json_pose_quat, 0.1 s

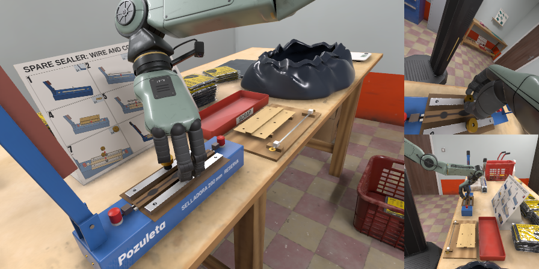R 91 552 99, -1 0 -100, -83 -56 1, 15, tips 20 38 148, 31 73 150, 8 72 150, -13 51 67. Base. Camera -239 406 352, 83 28 -48, 27 -96 -9
{"arm": {"position": [0.091, 0.552, 0.099], "rotation": [0.003, 0.884, -0.467, -0.002], "gripper": 0.015, "thumb": [0.020, 0.038, 0.148], "index": [0.031, 0.073, 0.150], "middle": [0.008, 0.072, 0.150], "ring": [-0.013, 0.051, 0.067]}, "base": [0.000, 0.000, 0.000]}

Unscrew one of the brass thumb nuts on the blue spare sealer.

{"arm": {"rotation": [0.003, 0.863, -0.506, 0.001], "gripper": 0.002, "thumb": [0.020, 0.039, 0.148]}}
